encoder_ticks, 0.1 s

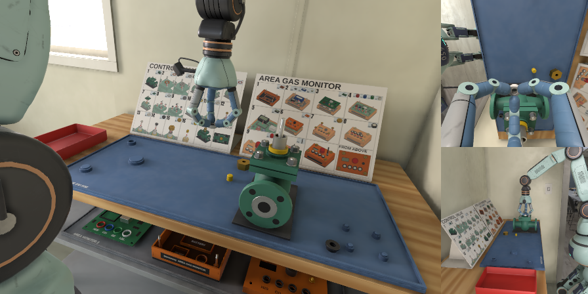R joints 7 5 113 2 55 22, 392 -44 1051, 0 1 -100, 87 -50 -1, 14, tips 0 -16 133, 13 7 133, -13 7 133. Torso joints 270. Base. Camera -106 -242 1238, 86 30 -41, 36 -93 6
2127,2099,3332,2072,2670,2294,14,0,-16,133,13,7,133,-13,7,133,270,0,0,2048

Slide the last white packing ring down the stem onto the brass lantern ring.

2202,2105,3281,2078,2719,2219,0,0,-11,130,7,4,130,-6,3,128,270,0,0,2048
